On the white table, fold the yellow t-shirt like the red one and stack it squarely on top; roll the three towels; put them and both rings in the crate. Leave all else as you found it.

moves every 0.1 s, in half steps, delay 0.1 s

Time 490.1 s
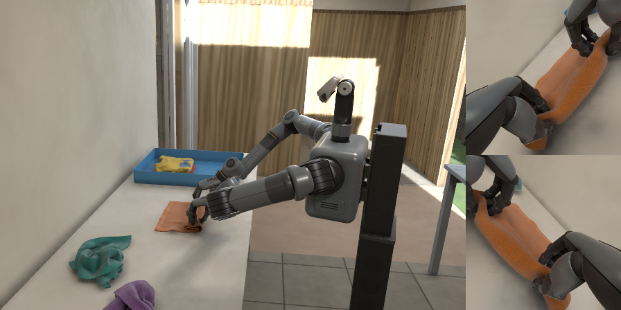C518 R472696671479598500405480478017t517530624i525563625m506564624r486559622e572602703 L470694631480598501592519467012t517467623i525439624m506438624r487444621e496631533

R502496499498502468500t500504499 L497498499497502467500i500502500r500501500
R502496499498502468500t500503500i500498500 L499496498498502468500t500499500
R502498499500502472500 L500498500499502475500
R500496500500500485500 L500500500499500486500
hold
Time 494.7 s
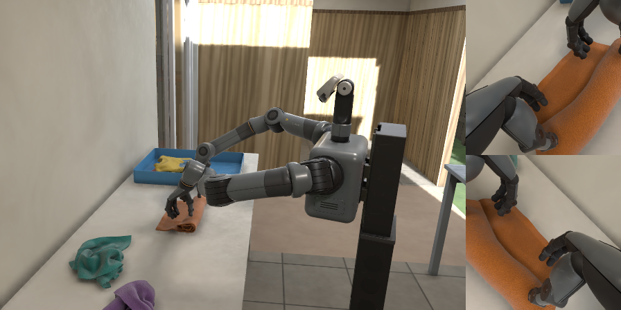C518 R459688675519598498403518483052t517512624i527580625m506581625r484580621e552597687 L454687634519598498591482462051t516487624i527420625m506419625r484419621e494622538

R510478503504500520500t500497500i500503500m500503500r500503500 L511478500502498521500t500503500i500497500m500497500r500497500e499488486
R525486497503500523500t500499500i500501500m500501500r500501500 L525486497503498523500t501500500i500499500m500499500r500500499
R536490494501500525500t500495500i500504500m500504500r500504500 L536492494503500525500t500505500i500495500m500495500r500495500
R540492493501500525500t500499500i500501500m500500499r500501500 L540490493501502525500t500501500i500499500m500499500r500499500
R538492493503500525500t500495500i501505500m500505500r500505500 L540494493501500525500t500506500i500495500m500495500r499494500
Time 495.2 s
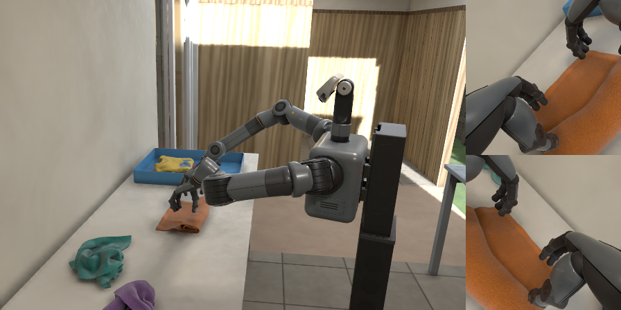C518 R462683675498600500402498483055t517511623i527583625m506583625r484583621e561590694 L458681634498600500593502463055t517489624i527417625m506417625r484418621e494620534

R538492493503500525500 L536494494503500525500
R528494493501500519500 L526496496503500518500
R512498497 L512498497501500508500
hold
hold
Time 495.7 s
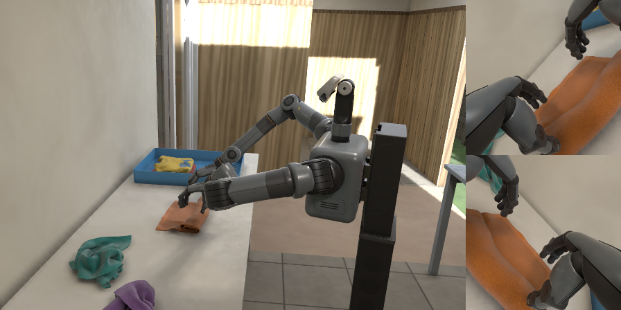C518 R470681673480598502403481483065t517506623i527587625m506588625r484588621e570585698 L465679632480598502591519463065t517494624i527413625m506412625r484412621e494622532

L500500500
hold
hold
R502498499
hold
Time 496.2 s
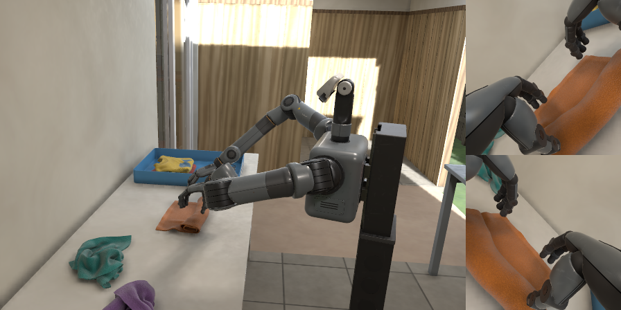C518 R469681673481598502403481483065t517506623i527587625m506588625r484588621e570586698 L465680632480598502591519463065t517494624i527413625m506412625r484412621e494622532

hold
R502502499501500502500t500501500m500499500 L502502499501500502500m500501500r500501500
R512514497501500508500i500499500r500499500 L509514496501500508500t500497500i500501500
R522528496501500514500t500503500i500498500m500497500r500498500e515524516 L519530494501502514500t500492500i500504500m500502500r500503500e503514503
R528536493503502518500t500504500m500499500r500497500e522538523 L526536494501502519500t500499500i500501500m500501500
